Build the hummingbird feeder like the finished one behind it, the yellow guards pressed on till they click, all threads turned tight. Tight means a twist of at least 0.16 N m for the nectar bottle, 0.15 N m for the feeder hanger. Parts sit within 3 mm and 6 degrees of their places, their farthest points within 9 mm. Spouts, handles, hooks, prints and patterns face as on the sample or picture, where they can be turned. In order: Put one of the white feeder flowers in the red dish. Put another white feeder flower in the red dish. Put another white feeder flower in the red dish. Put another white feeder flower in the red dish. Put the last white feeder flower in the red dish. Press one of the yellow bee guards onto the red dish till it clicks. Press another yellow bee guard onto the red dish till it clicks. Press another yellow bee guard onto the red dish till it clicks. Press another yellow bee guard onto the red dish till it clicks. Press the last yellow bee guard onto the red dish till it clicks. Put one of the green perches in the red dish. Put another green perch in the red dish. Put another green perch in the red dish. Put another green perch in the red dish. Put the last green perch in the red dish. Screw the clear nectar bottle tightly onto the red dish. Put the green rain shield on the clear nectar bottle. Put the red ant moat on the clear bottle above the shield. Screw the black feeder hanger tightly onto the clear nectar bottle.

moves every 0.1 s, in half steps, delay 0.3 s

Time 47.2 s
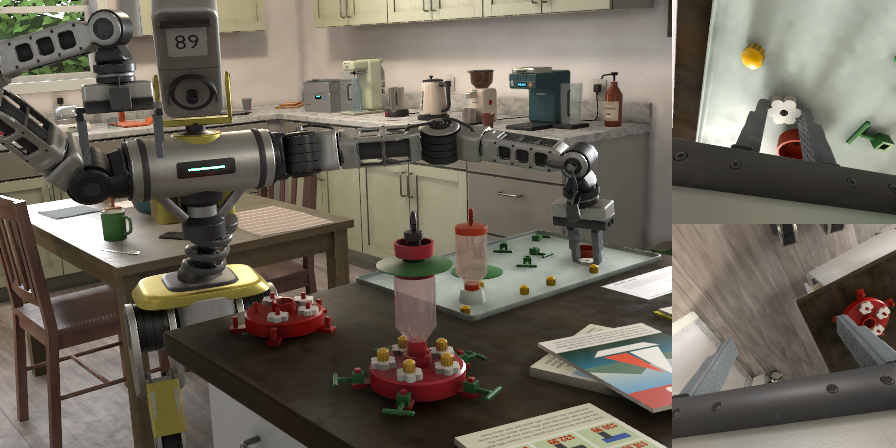C513 R403549599500600500593500536110e334513608 L618620658514598515424501565034e548558685

L436470489
L416474487
L400478484499502502500
L393484482
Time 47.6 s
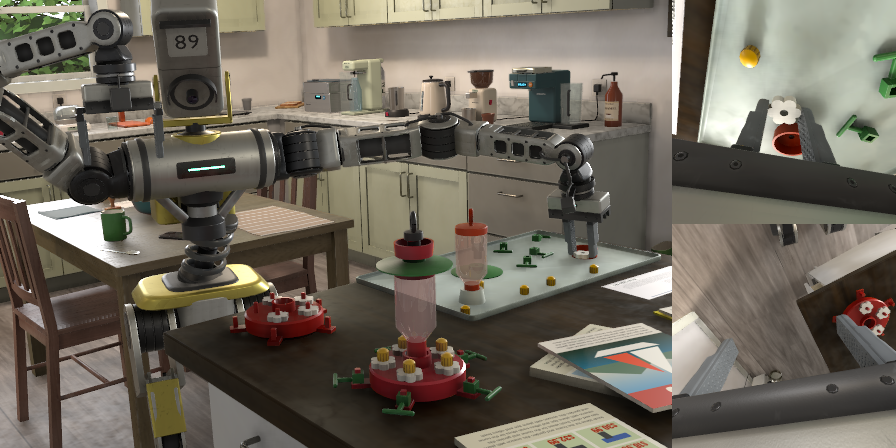C513 R403549599500600500593500536110e334513608 L612614657514598515425501566034e548556696

L391486481
L391488481501502502500
L389492481
L389494481
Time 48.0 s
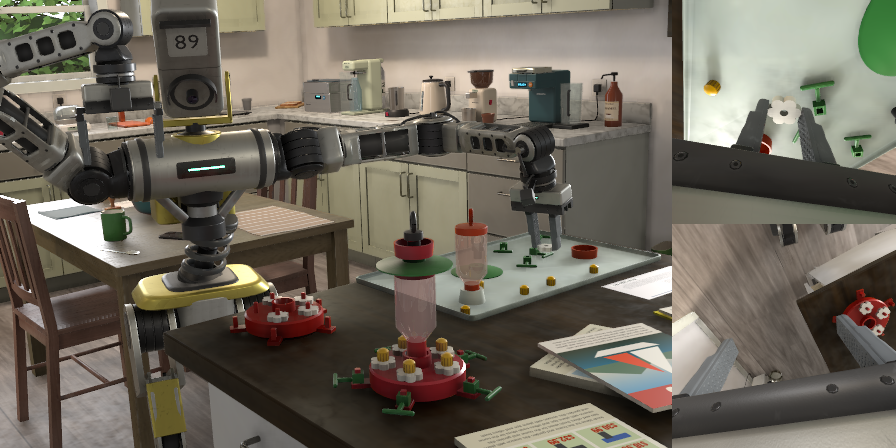C513 R403549599499600500593500536110e334513608 L590609653515598514425502566034e546559709

L389494479
L391494475501502502500
L390494471e503480476
L391494467501502504500e507470464
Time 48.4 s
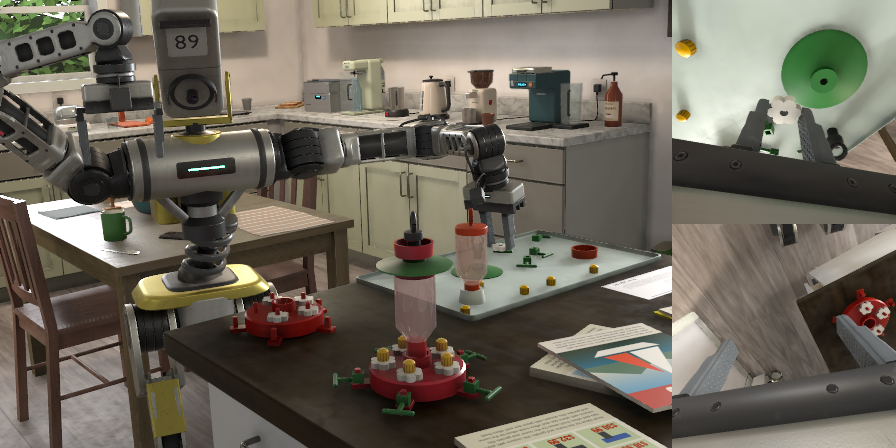C513 R403549599499600500593500536110e334513608 L566607649515598515426502567034e545560712

L394494463e507466450
L395494460499502502500e505460437
L396494456
L398492450501502502500
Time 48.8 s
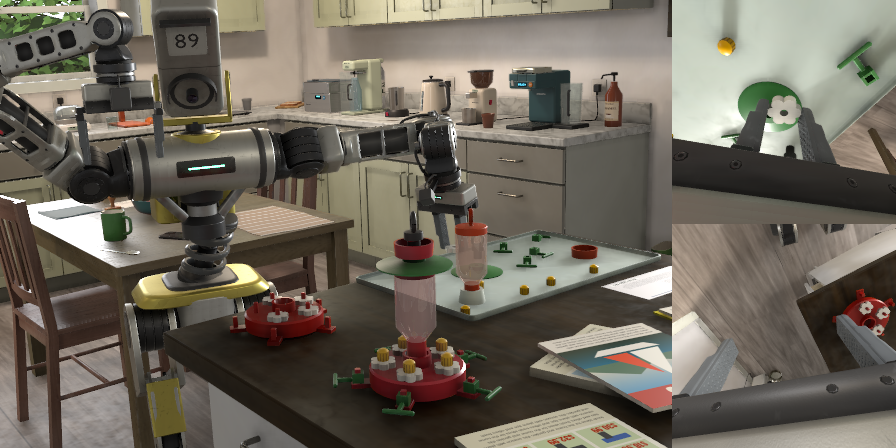C513 R403549599499600500593500537110e334513608 L543605642515598514427501568034e547555704

L399494446501502502500
L402494443
L404494439499502502500e469458394
L405494435e459460393
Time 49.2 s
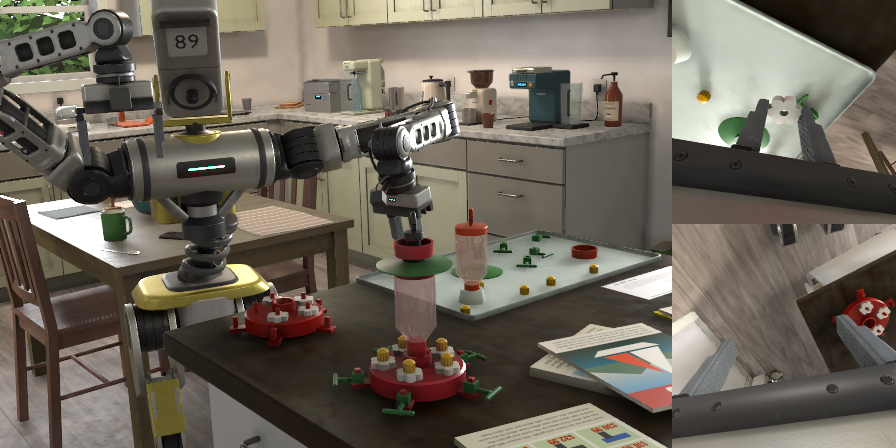C513 R403549599499600500593500536110e334513608 L521604633515598514428501569034e546545686

L410492433499502502500e452468397
L412494431
L413494428
L414494426499502502500
